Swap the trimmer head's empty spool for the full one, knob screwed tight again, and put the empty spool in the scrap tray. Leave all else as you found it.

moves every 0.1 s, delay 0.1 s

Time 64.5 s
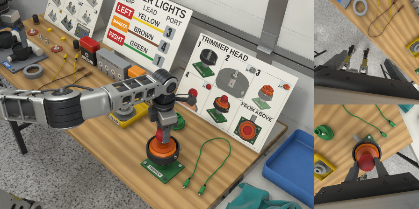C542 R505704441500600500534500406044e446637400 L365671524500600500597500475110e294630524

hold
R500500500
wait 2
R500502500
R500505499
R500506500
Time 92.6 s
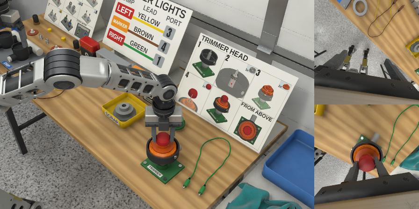C542 R505708441500600500600500496045e445621418 L365671524500600500597500475110e294630524

R500500500500528500500
R500500500500528500500
R500500500500529500500e499497506
R500500500500528500500
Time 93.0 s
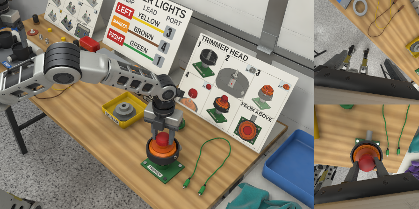C542 R505708441500600500590500457045e444619421 L365671524500600500597500475110e294630524

R500500499500519500500
hold
hold
R500500500500502500514
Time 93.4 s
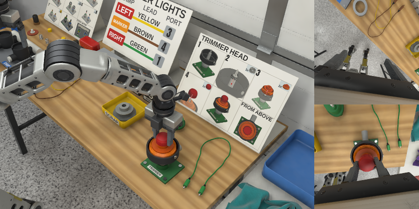C542 R505708441500600500580500440044e444619423 L365671524500600500597500475110e294630524

hold
hold
hold
R500498500
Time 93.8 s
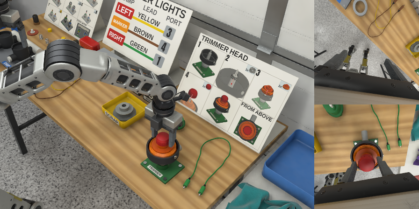C542 R505708441500600500579500439058e444619423 L365671524500600500597500475110e294630524

R500491500
R499481499500500500512
R499469496
R498460492500500500531
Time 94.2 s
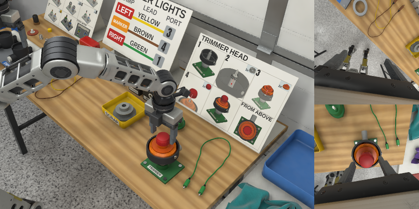C542 R505703441500600500579500439070e443616423 L365671524500600500597500475110e294630524

R495460483
R493466476500500501511
R495477479
R497486487
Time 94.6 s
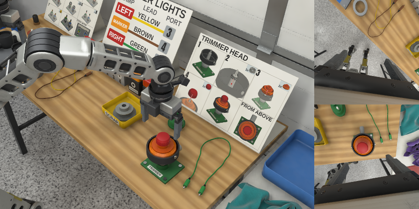C542 R503686433500600501579500438109e436609419 L365671524500600500597500475110e294630524

R498493494499500500500
R499497497
hold
hold
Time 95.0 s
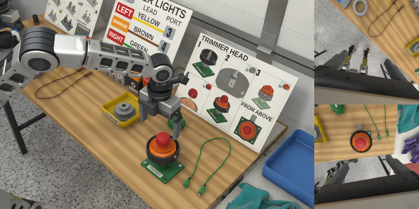C542 R502684430500600500579500438109e434607417 L365671524500600500597500475110e294630524

hold
hold
hold
hold
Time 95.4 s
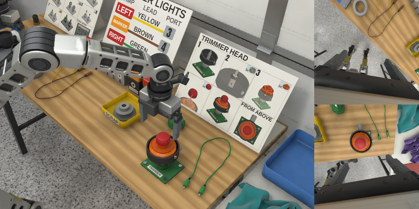C542 R502684430500600500579500438109e434607417 L365671524500600500597500475110e294630524

hold
hold
hold
hold
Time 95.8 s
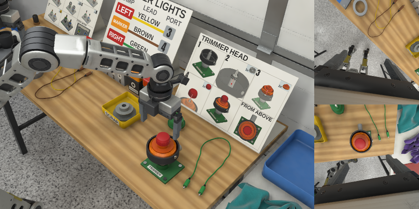C542 R502684430500600500579500438109e434607417 L365671524500600500597500475110e294630524

done
